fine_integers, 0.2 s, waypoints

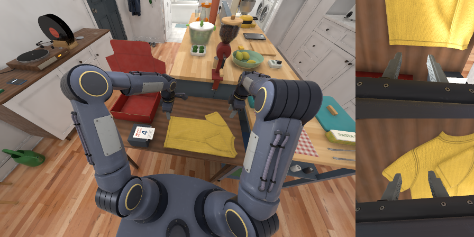R 550 -238 146, 0 0 -100, -100 1 0, 50. L 495 128 129, -1 0 -100, -100 1 1, 47. Base. Camera 47 11 687, 60 9 -80, 15 -99 0
54980,-23757,14565,22113,-22245,-29,4957,49503,12758,12867,22024,-22306,-48,4723,0,0,0

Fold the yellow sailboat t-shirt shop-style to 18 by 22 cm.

57766,-22139,12683,22145,-22290,30,4657,51151,12489,11091,22055,-22326,23,4723,11,-21,-1
